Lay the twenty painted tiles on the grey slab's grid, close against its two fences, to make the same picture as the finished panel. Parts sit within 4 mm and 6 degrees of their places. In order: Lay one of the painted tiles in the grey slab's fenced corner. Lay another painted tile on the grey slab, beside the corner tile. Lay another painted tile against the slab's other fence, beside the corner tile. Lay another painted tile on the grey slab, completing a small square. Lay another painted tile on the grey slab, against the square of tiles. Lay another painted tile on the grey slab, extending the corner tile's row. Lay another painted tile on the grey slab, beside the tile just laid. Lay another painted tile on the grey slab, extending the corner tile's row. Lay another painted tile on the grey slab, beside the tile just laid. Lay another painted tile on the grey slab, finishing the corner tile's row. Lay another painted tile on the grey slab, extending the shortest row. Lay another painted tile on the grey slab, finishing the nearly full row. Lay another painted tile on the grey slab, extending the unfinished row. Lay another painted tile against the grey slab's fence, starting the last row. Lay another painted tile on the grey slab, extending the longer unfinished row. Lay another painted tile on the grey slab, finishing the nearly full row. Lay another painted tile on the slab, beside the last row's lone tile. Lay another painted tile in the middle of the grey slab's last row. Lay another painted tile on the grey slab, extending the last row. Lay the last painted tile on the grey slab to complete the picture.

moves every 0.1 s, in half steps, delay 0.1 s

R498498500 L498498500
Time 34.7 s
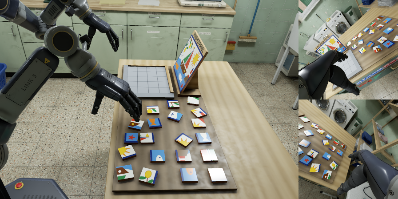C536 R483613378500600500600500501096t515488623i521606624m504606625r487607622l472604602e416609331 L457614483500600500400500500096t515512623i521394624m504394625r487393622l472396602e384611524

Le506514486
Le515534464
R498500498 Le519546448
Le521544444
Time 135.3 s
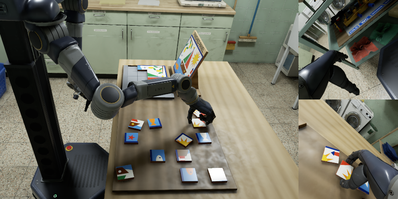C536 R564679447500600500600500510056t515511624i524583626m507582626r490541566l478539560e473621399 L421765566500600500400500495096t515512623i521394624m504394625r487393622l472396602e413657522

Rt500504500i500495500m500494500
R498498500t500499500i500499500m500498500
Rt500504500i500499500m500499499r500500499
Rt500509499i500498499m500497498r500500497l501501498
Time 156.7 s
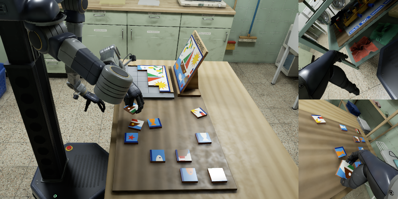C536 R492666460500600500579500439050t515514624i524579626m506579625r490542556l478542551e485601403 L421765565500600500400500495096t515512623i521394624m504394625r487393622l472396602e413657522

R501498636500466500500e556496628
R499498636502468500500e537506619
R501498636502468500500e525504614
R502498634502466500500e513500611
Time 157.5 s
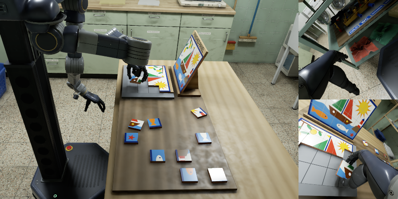C536 R493666520499600499599501483050t515514624i524579626m506579625r490542556l478542551e494599453 L421765566500600500400500495096t515512623i521394624m504394625r487393622l472396602e413657522

R504500621502470498500e479504579
R504504600502474498500
R503510576502480498500
R503512548502488498500
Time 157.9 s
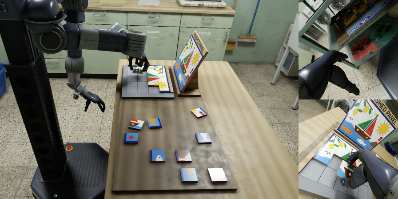C536 R494667542500600499600501502050t515514624i524579626m506579625r490542556l478542551e489600468 L421765566500600500400500495096t515512623i521394624m504394625r487393622l472396602e413657522

R502512526502492500500
R501508510
hold
R498498498500500498500
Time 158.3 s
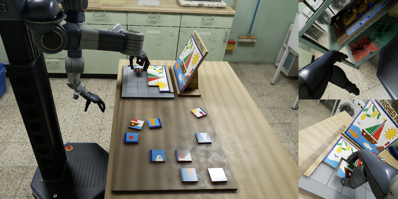C536 R494669546499600500600501506050t515514624i524579626m506579625r490542556l478542551e488602471 L421765566500600500400500495096t515512623i521394624m504394625r487393622l472396602e413657522

hold
R500500498
R500512496500502500500
R500522494
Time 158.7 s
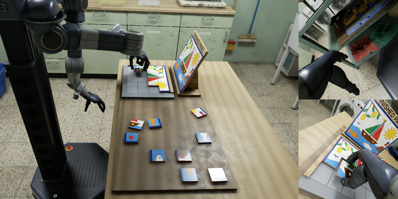C536 R494671546500600500600500505050t515514624i524579626m506579625r490542556l478542551e488602471 L421765566500600500400500495096t515512623i521394624m504394625r487393622l472396602e413657522

R498524498
R498522500t501509499i499496499m500496499
R498514502t500503500i500498500m500498500
R498506502500502498500t500499500i500501500m500501500e498498506
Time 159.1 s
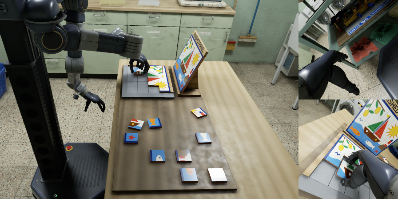C536 R494675546500600500600500505051t515513624i524579625m506580625r490542556l478542551e487605471 L421765566500600500400500495096t515512623i521394624m504394625r487393622l472396602e413657522

R498500500500500494500t500498500i500502500m500502500e500492506
R496494498501500490500t500497500i500503500m500504500
R494490496501500484500t500496500i500505500m500504500
R494490494501500478500t500496500i500505500m500504500r500500503l500500503
